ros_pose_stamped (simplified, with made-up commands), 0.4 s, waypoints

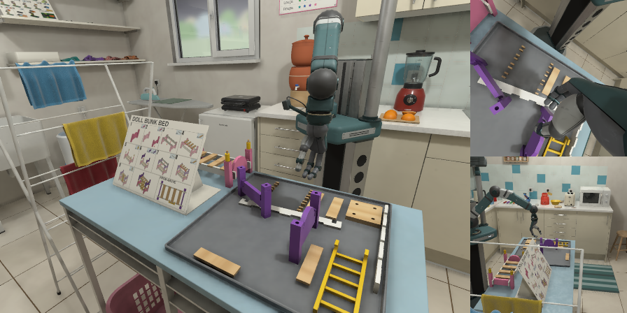R 460 420 164, 59 26 -77, -72 -26 -64, 42, tips 15 18 124, 21 75 125, 4 76 126. Base. Camera 850 930 462, -32 -87 -37, -93 36 -4
pose: {position: {x: 0.4597, y: 0.4202, z: 0.1645}, orientation: {x: -0.774, y: 0.533, z: -0.182, w: 0.290}}
gripper: {position: 0.0420}
thumb: {thumb_x: 0.0147, thumb_y: 0.0183, thumb_z: 0.1244}
index: {index_x: 0.0211, index_y: 0.0749, index_z: 0.1252}
middle: {middle_x: 0.0040, middle_y: 0.0755, middle_z: 0.1256}
base: {forward: 0.0000, left: 0.0000, turn_left: 0.000}

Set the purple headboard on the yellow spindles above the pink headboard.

pose: {position: {x: 0.4488, y: 0.4649, z: 0.1588}, orientation: {x: -0.843, y: 0.433, z: -0.145, w: 0.283}}
gripper: {position: 0.0422}
thumb: {thumb_x: 0.0148, thumb_y: 0.0180, thumb_z: 0.1244}
index: {index_x: 0.0211, index_y: 0.0750, index_z: 0.1251}
middle: {middle_x: 0.0040, middle_y: 0.0756, middle_z: 0.1256}
